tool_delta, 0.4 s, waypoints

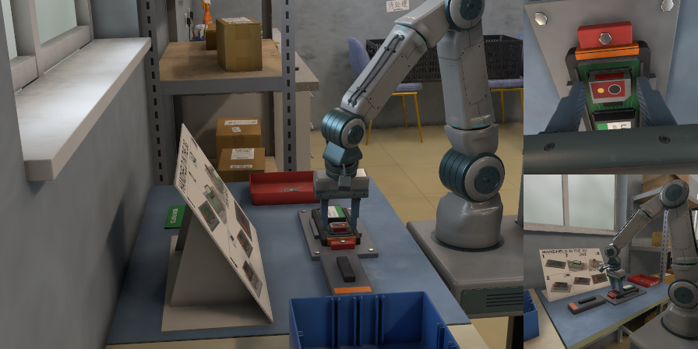R 151 561 1387, -1 98 17, -100 -1 -5, 52. Base. Camera 1432, -1 31 95, 100 3 0

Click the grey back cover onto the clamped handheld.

R507502479501501500500 B500500500
